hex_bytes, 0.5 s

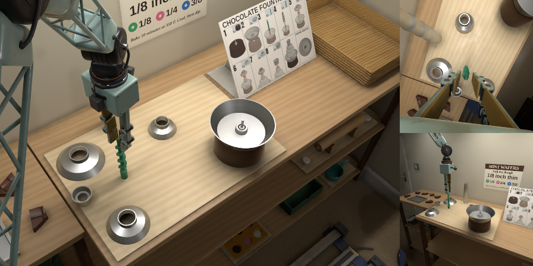R -192 990 803, 0 100 0, 79 0 -62, 38. Base. Camera 1187, 3 77 64, 100 -4 0

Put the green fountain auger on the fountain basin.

7FC8018027FD7F8800FFA800800800
